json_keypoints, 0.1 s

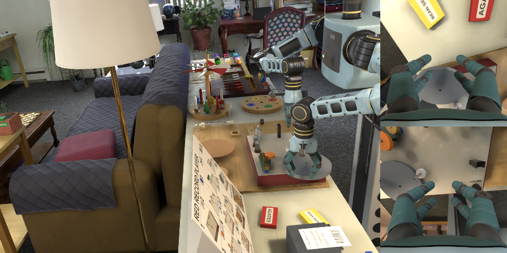R 268 67 167, 1 10 -99, -14 -99 -10, 31, tips 19 -24 131, 19 23 131, -19 23 131, -19 -23 131. L 301 341 113, 0 -1 -100, 95 -31 0, 45, tips 18 31 131, 19 -30 131, -19 -30 131, -19 30 131. Base. Camera 589 1355 772, 6 -91 -42, -100 -2 -10
{"right": {"points": [267.4, 55.2, 286.6, 271.7, 92.2, 169.8, 264.7, 42.4, 164.7], "thumb": [18.7, -23.6, 131.0], "index": [18.6, 23.1, 131.4], "middle": [-18.6, 22.9, 130.9], "ring": [-18.6, -22.7, 131.4]}, "left": {"points": [301.4, 341.7, 232.9, 332.3, 331.1, 113.0, 270.4, 350.9, 112.9], "thumb": [18.4, 30.8, 131.2], "index": [18.6, -30.4, 131.3], "middle": [-18.6, -30.0, 131.4], "ring": [-18.6, 30.1, 130.8]}, "base": [0.0, 0.0, 0.000]}

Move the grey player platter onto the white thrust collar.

{"right": {"points": [245.8, 111.1, 257.4, 261.8, 175.0, 148.6, 240.6, 95.4, 131.4], "thumb": [18.7, -40.5, 131.0], "index": [18.6, 40.4, 131.3], "middle": [-18.6, 40.2, 130.9], "ring": [-18.6, -40.6, 131.3]}, "left": {"points": [298.9, 344.6, 229.7, 329.6, 333.2, 109.7, 268.2, 355.5, 109.6], "thumb": [18.4, 30.9, 131.1], "index": [18.6, -30.1, 131.1], "middle": [-18.6, -31.1, 131.2], "ring": [-18.6, 30.3, 130.7]}}
